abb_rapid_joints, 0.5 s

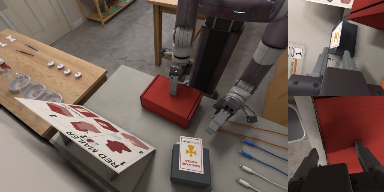R joints -19 53 13 96 4 9 -76, 480 -44 90, 15 6 -99, 99 1 15, 87. L joints 2 63 54 55 -18 -72 -81, 612 145 91, 95 -25 -18, -20 -7 -98, 34. Torso joints 851. Base. Camera 906 90 615, -47 -36 -80, -52 85 -8
T_ROB_R: MoveAbsJ [-18.7,52.5,12.9,95.6,3.7,9.3,-75.9], vmax, fine, tool0;
T_ROB_R: g_MoveTo 87.1;
T_ROB_L: MoveAbsJ [2.1,62.6,54.4,55.2,-17.7,-72.4,-80.9], vmax, fine, tool0;
T_ROB_L: g_MoveTo 34.5;
Set_torso [851.3];
Set_base [0.0,0.0,0.0];

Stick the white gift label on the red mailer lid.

T_ROB_R: MoveAbsJ [-17.0,50.9,8.6,91.2,2.0,19.6,-74.8], vmax, fine, tool0;
T_ROB_R: g_MoveTo 40.4;
T_ROB_L: MoveAbsJ [-2.1,70.1,47.3,47.8,-14.0,-65.5,-79.6], vmax, fine, tool0;
T_ROB_L: g_MoveTo 26.8;
